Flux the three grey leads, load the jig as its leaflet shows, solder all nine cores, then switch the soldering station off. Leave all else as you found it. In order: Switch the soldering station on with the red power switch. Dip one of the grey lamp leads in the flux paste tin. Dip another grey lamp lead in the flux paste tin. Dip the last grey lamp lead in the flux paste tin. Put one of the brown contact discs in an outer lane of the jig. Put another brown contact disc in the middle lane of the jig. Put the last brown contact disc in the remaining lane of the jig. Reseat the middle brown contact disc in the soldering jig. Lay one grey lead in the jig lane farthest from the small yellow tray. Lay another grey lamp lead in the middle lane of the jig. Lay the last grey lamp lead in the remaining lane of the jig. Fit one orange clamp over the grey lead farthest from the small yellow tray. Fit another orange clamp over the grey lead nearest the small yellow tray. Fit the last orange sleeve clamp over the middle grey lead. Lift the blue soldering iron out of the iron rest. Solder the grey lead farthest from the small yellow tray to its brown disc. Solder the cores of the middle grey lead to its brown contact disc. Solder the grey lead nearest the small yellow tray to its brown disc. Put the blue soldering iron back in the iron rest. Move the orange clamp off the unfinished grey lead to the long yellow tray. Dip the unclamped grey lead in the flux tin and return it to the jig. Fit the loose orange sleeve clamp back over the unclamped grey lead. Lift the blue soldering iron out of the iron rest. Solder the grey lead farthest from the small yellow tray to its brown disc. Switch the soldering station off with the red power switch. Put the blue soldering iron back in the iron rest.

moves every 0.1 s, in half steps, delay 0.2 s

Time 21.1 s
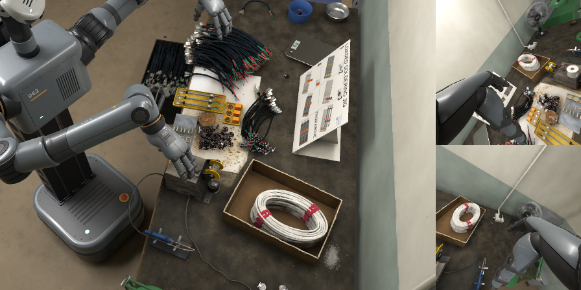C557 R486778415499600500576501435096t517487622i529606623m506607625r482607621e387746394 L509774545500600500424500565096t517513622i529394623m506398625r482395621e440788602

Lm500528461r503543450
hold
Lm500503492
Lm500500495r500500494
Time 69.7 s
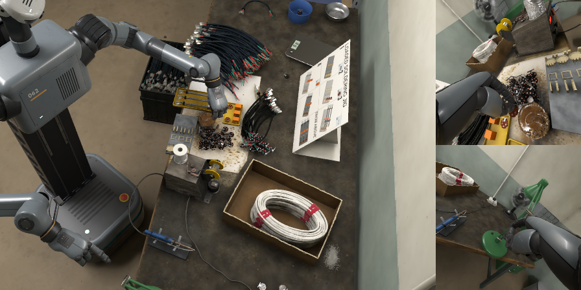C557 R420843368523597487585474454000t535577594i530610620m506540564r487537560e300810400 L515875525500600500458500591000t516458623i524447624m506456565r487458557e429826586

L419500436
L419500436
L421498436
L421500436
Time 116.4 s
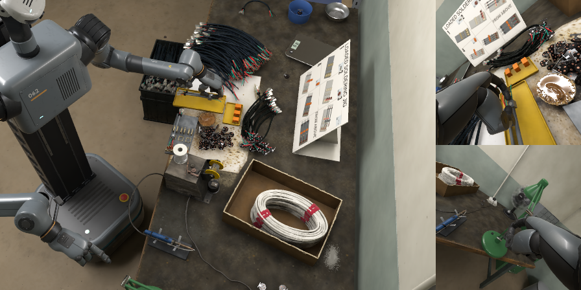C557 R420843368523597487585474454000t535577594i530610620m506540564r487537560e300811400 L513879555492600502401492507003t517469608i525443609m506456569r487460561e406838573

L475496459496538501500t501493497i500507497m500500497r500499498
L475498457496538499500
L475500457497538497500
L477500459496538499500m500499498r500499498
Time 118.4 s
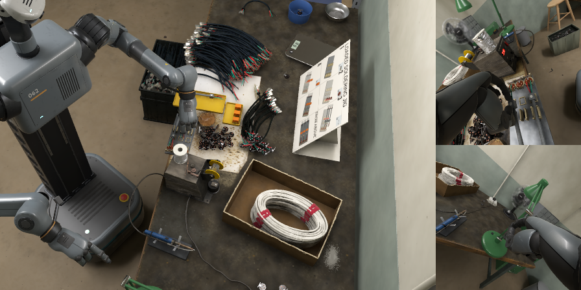C557 R420843368523597487585474454000t535577594i530610620m506540564r487537560e300811400 L486879510500600501492499600003t517469608i525443610m506455563r487458557e417827587

L495514494
hold
hold
hold
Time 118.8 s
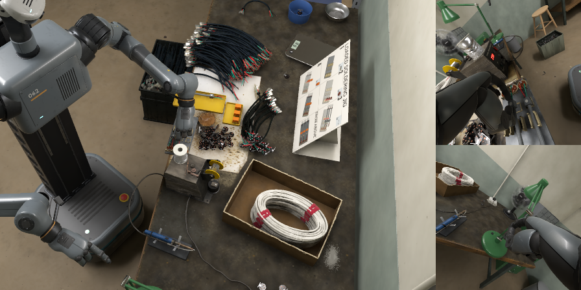C557 R420843368523597487585474454000t535577594i530610620m506540564r487537560e300811400 L485883507500600500501500600003t517469608i525443610m506455563r487458557e419828586

hold
L501508498505500506500
L502514499507500511500
L502518499506500508500
L500518500
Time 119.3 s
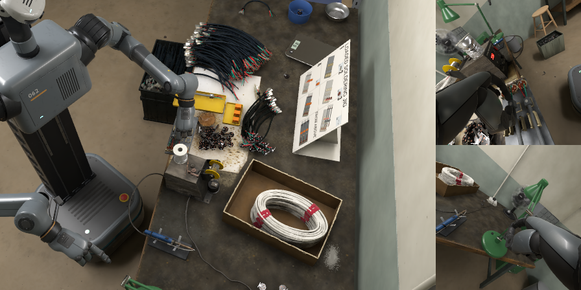C557 R420843368523597487585474454000t535577594i530610620m506540564r487537560e300811400 L485884507498600502501498600003t517469608i525443610m506455563r487458557e421828585

L498516499
L498512499
hold
hold
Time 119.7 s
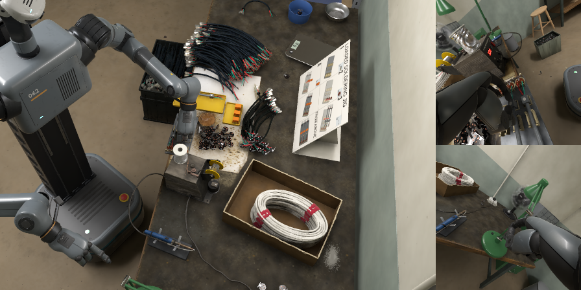C557 R420843368523597487585474454000t535577594i530610620m506540564r487537560e300811400 L485887507495600504501496600003t517469607i525443610m506455563r487458557e422829584

L499502502
hold
Lt501495499i500506497r500499500
Lt500498499i500502499r500499500
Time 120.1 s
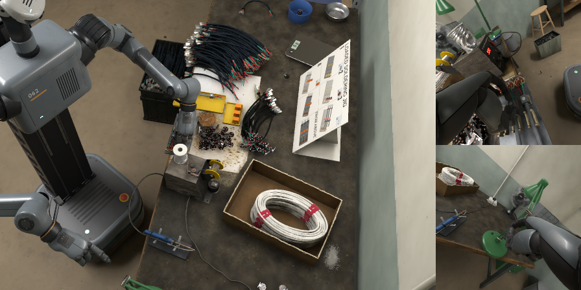C557 R420843368523597487585474454000t535577594i530610620m506540564r487537560e300811400 L485888507495600504501497600003t517469607i525443610m506455563r487458557e422829584

Lt500501500i500499500r500501500
Lt500502500i500498500r500501500
Lt500503500i500497500
L500502500t500503500i500497500
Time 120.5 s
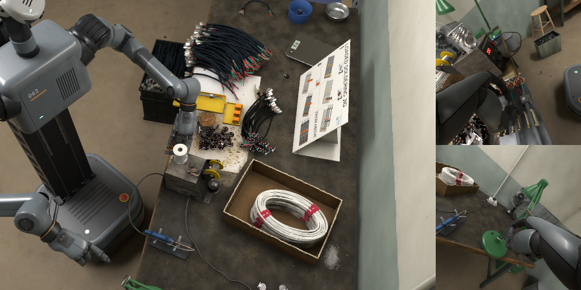C557 R420843368523597487585474454000t535577594i530610620m506540564r487537560e300811400 L485888507495600504501496600004t517469607i525443610m506455563r487458557e422829584

Lt500505500i501494500m500500502r500500502
Lt500502500i500494500m500501506r500501505
Lt500499500m500502507r500502506
Li500499499m500501507r500501506
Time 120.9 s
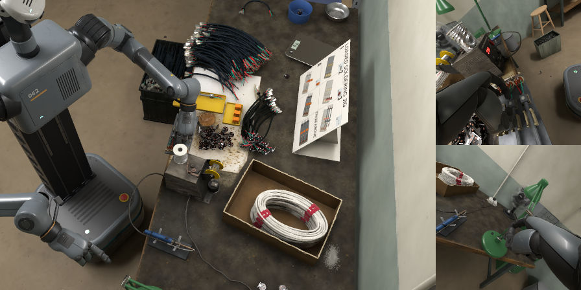C557 R420843368523597487585474454000t535577594i530610620m506540564r487537560e300811400 L485888507495600504501496600009t517473607i525439610m506455564r487458557e422829584

L500496500m500500505r500500505
L501480502m500499504
L503464509500494500500r500500502
L513466527501482498500
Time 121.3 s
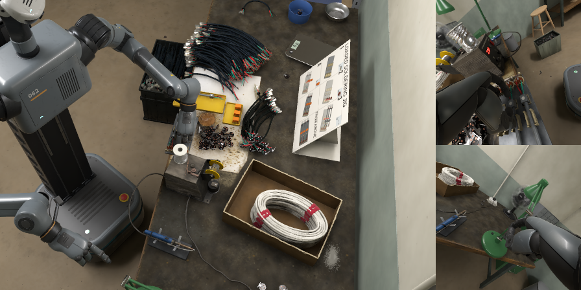C557 R420843368523597487585474454000t535577594i530610620m506540564r487537560e300811400 L485887507495600504501496600009t517472607i526435609m506457573r487460565e422829585

L521476542501470498500
L526488552501464498500
L527496554501462498500
L527500554501460498500
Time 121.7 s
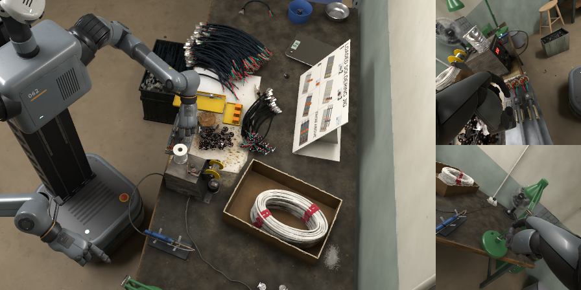C557 R420843368523597487585474454000t535577594i530610620m506540564r487537560e300811400 L488881514496600503486496599009t517472607i526435609m506456575r487460566e416827588

L526500552501462498500
L526500552501462498500
L525500554501462498500e468508488
L525500554501462498500
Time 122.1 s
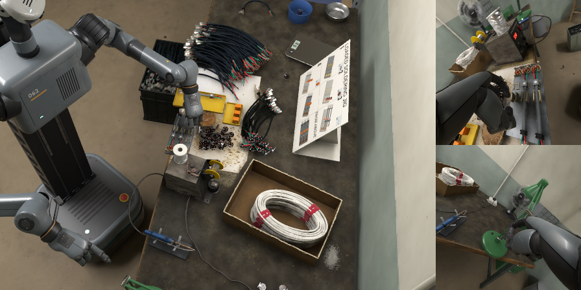C557 R420843368523597487585474454000t535577594i530610620m506540564r487537560e300811400 L493881523496600502461497592009t517472607i526435609m506456575r487460566e410827588

L526500552501462498500
L526500552501462498500
L526502552502462499500
L525502554502462499500
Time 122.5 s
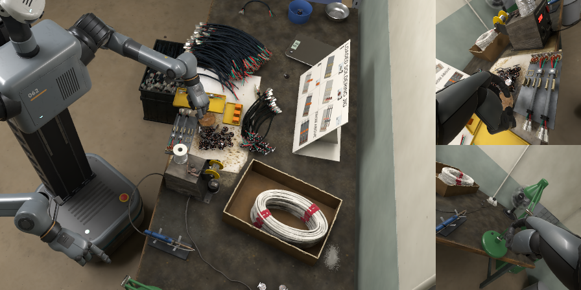C557 R420843368523597487585474454000t535577594i530610620m506540564r487537560e300810400 L500881536497600500434498575009t517472607i526435609m506456575r487460566e403829585

L526500552501462498500
L526500552501462498500
L524500551501462498500
L526500552501462498500
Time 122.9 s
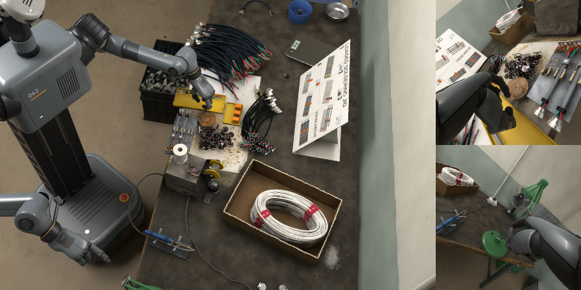C557 R420843368523597487585474454000t535577594i530610620m506540564r487537560e300810400 L506881547497600500416498554009t517472607i526435609m506456575r487460566e401831582

L526500552502462499500
L526502552502462499500
L525504549501464496500
L519508539501472498500
